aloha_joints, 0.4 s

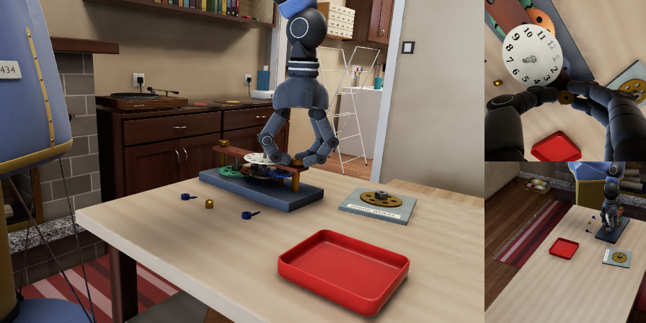R joints 117 20 -120 91 -70 25 139, 838 -82 83, 0 0 -100, 94 33 0, 15, tips 0 -22 158, 15 12 159, -15 20 160. Torso joints 511. Camera 845 -823 278, -15 95 -26, 98 17 4
[2.046, 0.356, -2.091, 1.584, -1.221, 0.433, 2.421, 0.10, 0.000, -0.022, 0.158, 0.015, 0.012, 0.159, -0.015, 0.020, 0.160, 0.511]

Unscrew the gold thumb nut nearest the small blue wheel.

[2.085, 0.338, -2.159, 1.596, -1.154, 0.462, 1.980, 0.00, 0.000, -0.015, 0.155, 0.015, 0.007, 0.157, -0.015, 0.014, 0.158, 0.513]
